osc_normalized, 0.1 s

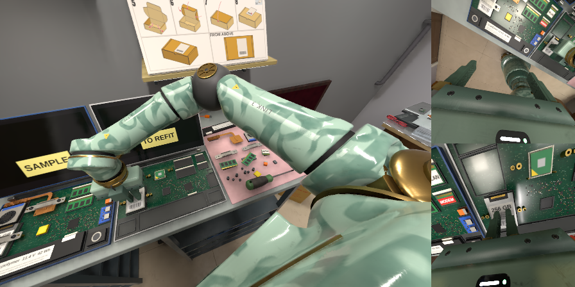R 457 47 33, 1 0 -100, -28 -96 0, 12. L 400 283 272, 0 0 -100, 0 -100 0, 110. Base. Head -36 46. Camera 147 -48 480, 56 -41 -72, -59 -81 0

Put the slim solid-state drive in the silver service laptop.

[0.000, 0.000, 0.031, 0.000, 0.000, 0.000, 0.78, 0.000, 0.000, 0.000, 0.000, 0.000, 0.000, -1.00, 0.000, 0.000, 0.000, 0.000, 0.000]
